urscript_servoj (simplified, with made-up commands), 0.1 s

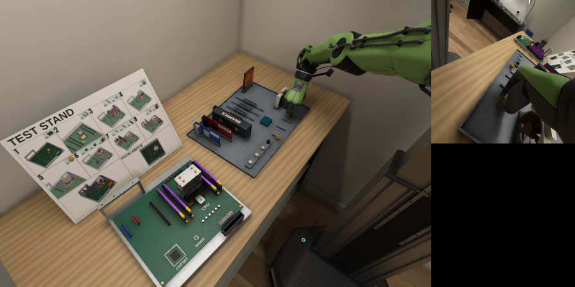R joints -59 34 14 83 28, -237 -487 20, 0 -1 -100, 99 12 0, 5, tips 15 32 124, 16 59 125, 6 44 69, -10 40 60. Torso joints 819. Base. Camera 523 -263 730, -48 -40 -78, -63 77 0
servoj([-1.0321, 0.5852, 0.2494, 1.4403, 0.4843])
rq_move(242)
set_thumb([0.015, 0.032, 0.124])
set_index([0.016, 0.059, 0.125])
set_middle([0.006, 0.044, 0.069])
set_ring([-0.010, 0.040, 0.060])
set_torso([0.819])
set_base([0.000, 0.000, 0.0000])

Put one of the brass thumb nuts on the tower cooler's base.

servoj([-1.0301, 0.5840, 0.2515, 1.4332, 0.4831])
rq_move(255)
set_thumb([0.016, 0.045, 0.121])
set_index([0.018, 0.047, 0.121])
set_middle([0.006, 0.044, 0.066])
set_ring([-0.010, 0.041, 0.057])
set_torso([0.826])
set_base([0.000, 0.000, -0.0002])
